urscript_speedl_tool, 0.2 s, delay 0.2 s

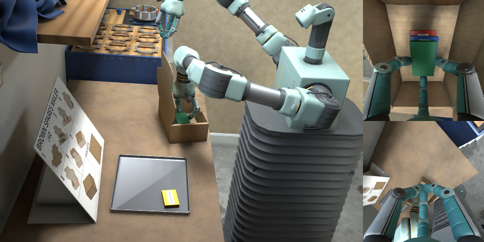R -18 627 1680, -25 96 -7, 93 26 24, 0, tips 0 -6 146, 7 5 147, -7 5 147. L 68 886 1510, 0 100 0, -72 0 -69, 50, tips 0 34 147, 31 -18 147, -25 -15 145. Base. Camera 1787, 4 52 85, 100 -8 0

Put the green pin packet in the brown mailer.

speedl(in_tool([0.000, 0.000, 0.000, 0.00, 0.00, 0.00]), a=5) # right
rq_move(255) # right
set_thumb([0.000, 0.000, 0.000]) # right
set_index([0.000, 0.000, 0.000]) # right
set_middle([0.000, 0.000, 0.000]) # right
speedl(in_tool([-0.001, 0.000, -0.028, 0.00, 0.00, 0.00]), a=5) # left
rq_move(159) # left
set_thumb([0.000, 0.025, 0.003]) # left
set_index([0.022, -0.021, 0.003]) # left
set_middle([-0.018, -0.009, 0.001]) # left
set_base([0.000, 0.000, 0.00])
